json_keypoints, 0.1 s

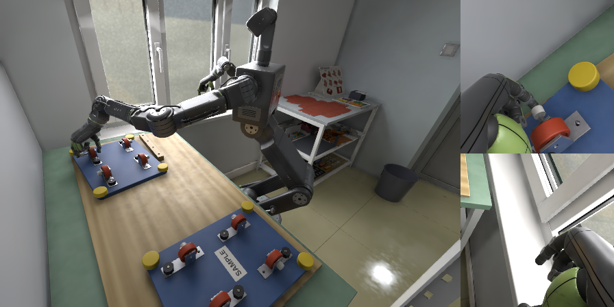R 400 -182 175, 0 0 -100, 94 34 0, 35, tips 15 12 124, 15 81 125, 6 44 74, -10 40 66, -21 39 60. L 596 510 62, -1 0 -100, -51 -86 0, 40, tips 15 -9 124, 15 -84 126, 6 -43 74, -10 -40 66, -21 -39 60. Base. Camera -208 1001 565, 28 -81 -52, -93 -37 8
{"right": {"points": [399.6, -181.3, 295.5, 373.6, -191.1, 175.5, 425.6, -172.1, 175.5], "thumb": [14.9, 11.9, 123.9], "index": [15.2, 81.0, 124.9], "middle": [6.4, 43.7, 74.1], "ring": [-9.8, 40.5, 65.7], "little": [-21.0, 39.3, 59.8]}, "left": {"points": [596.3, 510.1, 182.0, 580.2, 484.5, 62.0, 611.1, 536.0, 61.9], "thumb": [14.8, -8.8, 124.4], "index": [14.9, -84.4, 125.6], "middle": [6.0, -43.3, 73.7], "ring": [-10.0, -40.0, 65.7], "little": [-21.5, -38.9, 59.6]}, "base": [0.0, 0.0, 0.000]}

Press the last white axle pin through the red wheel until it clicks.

{"right": {"points": [399.7, -181.4, 295.4, 373.9, -191.1, 175.4, 425.6, -172.2, 175.4], "thumb": [14.9, 12.1, 124.0], "index": [15.3, 80.8, 124.9], "middle": [6.4, 43.7, 74.2], "ring": [-9.9, 40.6, 65.6], "little": [-20.8, 39.3, 60.0]}, "left": {"points": [596.4, 510.2, 182.2, 581.7, 486.9, 62.3, 609.7, 533.6, 62.2], "thumb": [14.9, -12.8, 124.4], "index": [15.2, -79.3, 125.6], "middle": [6.0, -43.3, 73.8], "little": [-20.6, -38.9, 59.8]}}
